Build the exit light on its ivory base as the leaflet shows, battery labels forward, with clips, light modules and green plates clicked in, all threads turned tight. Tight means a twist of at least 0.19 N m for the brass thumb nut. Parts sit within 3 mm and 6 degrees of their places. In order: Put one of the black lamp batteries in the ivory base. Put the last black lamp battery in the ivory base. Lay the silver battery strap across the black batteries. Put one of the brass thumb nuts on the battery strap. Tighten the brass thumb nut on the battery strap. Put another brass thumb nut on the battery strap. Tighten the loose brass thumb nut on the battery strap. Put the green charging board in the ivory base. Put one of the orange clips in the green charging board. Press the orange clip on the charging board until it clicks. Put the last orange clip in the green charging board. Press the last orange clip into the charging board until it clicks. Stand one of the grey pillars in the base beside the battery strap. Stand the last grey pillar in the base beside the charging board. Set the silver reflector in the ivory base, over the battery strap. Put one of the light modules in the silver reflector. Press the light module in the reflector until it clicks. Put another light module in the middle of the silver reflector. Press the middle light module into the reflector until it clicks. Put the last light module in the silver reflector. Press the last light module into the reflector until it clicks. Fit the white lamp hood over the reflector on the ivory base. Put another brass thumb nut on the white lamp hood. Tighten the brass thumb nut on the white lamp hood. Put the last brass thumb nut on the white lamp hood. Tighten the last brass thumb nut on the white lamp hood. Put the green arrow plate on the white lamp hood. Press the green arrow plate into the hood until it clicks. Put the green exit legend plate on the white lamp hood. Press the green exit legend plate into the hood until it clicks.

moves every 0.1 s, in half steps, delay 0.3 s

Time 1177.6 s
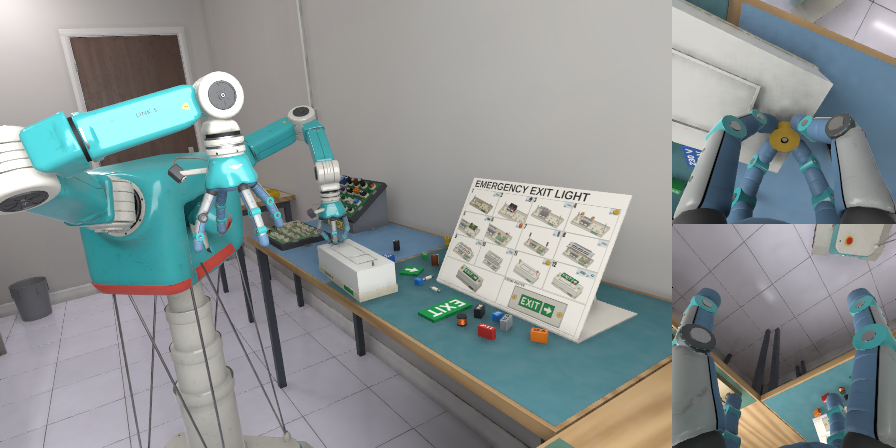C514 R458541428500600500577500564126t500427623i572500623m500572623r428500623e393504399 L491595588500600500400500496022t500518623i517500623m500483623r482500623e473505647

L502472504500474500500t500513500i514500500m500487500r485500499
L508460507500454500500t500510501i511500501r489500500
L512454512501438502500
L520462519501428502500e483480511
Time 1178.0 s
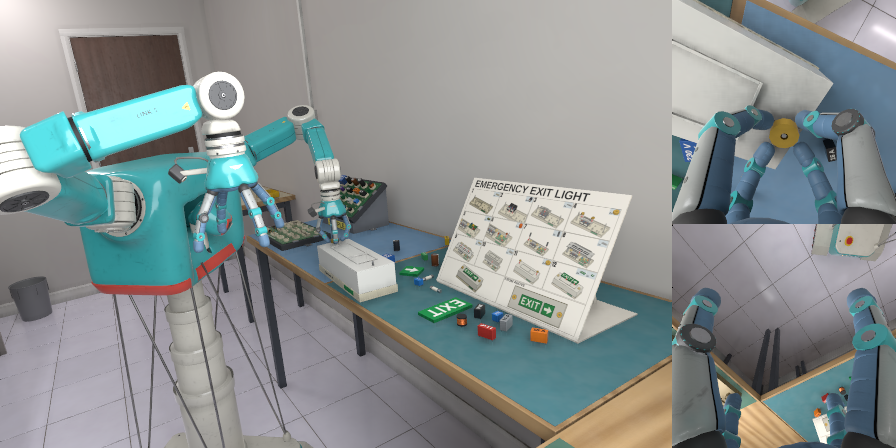C514 R458542428500600500577500564126t500427623i572500623m500572623r428500623e393504399 L491593588500600500401500490036t500525622i524500623m500476623r476500623e472504648

L526470525501426502500i501500500e485484510
L528480526501426502500e488492512
L528490526500424500500e492498511
L528498526500424500500e495500507
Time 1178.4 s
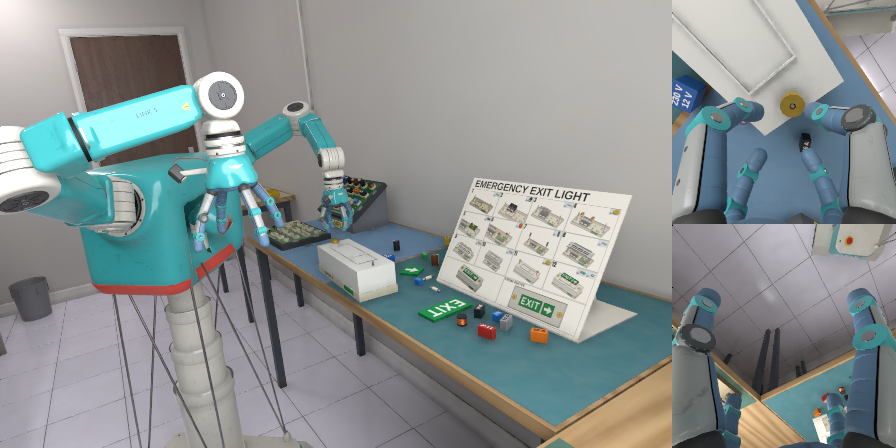C514 R458542428500600500577500564126t500427623i572500623m500572623r428500623e393504399 L495585591498600500416499446051t500532623i532500623m500468623r468500623e469500650

L528498524500426500500
L525500523500426500500
L526504525501424502500
L525506523501426502500
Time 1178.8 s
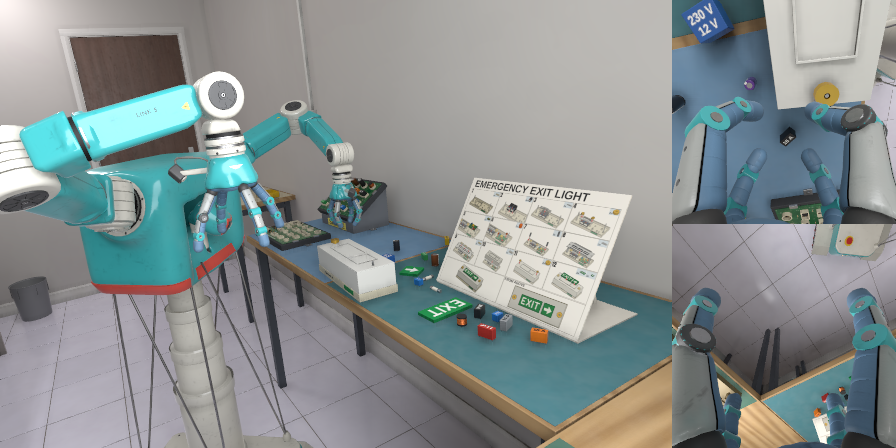C514 R458542428500600500577500564126t500427623i572500623m500572623r428500623e393504399 L501583597498600499459498409051t500532623i532500623m500468623r468500623e467499653

L524506522500426500500e498498501
L522506523499426498500e496496502
L521506521499426498500e498500501
L521508521498424501500e499502503
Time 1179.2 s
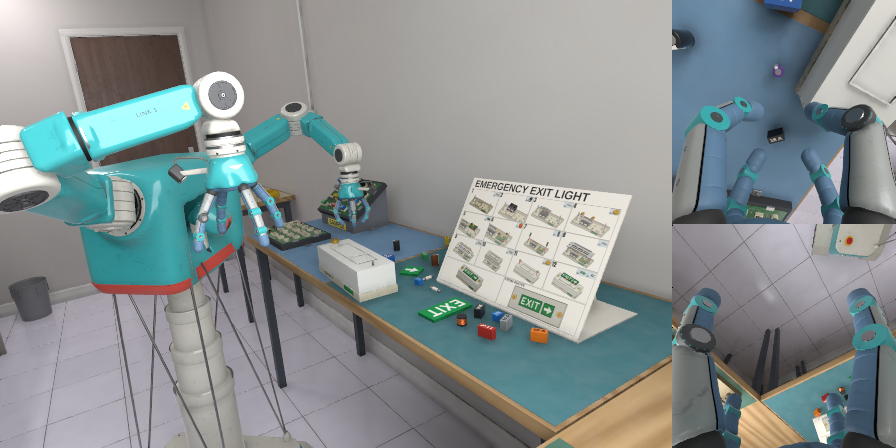C514 R458542428500600500577500564126t500427623i572500623m500572623r428500623e393504399 L508585603498600497521498402051t500532623i532500623m500468623r468500623e466500654

L523508520498424501500e502502499
L522508523500426500500
L521508521499426498500
L521510521499424498500
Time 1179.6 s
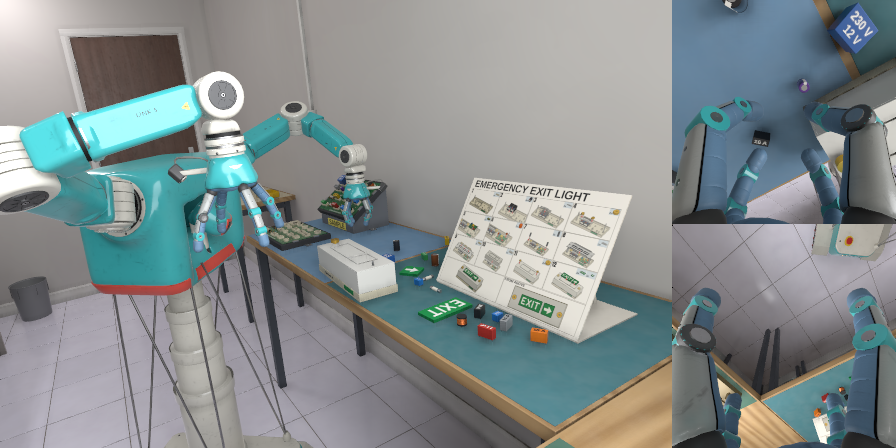C514 R458541428500600500577500564126t500427623i572500623m500572623r428500623e393504399 L512587607499600495566497425051t500532623i532500623m500468623r468500623e466500654

L521510521500426500500e504512503
L524510522499426498500e505514502
L524512522499424498500
L524512522499424498500
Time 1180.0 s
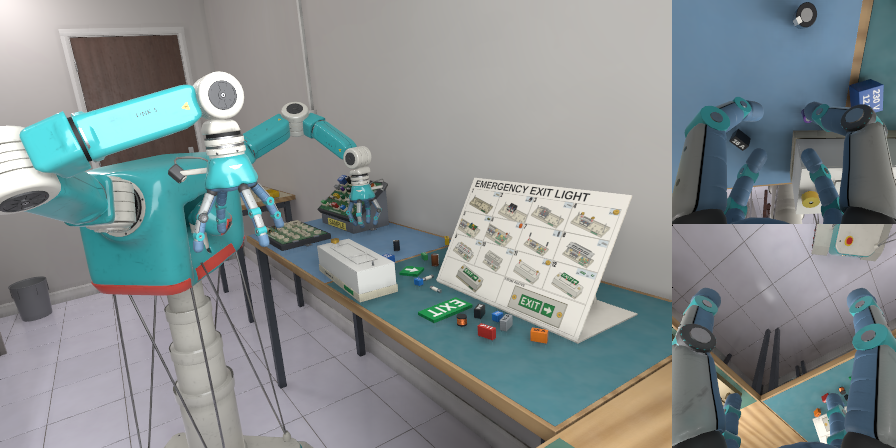C514 R458541428500600500577500564126t500427623i572500623m500572623r428500623e393504399 L517589611503600495596496472051t500532623i532500623m500468623r468500623e466501654

L524512522501426497500
L525512523501426497500e508516498
L526512525499426498500
L529514528499424498500
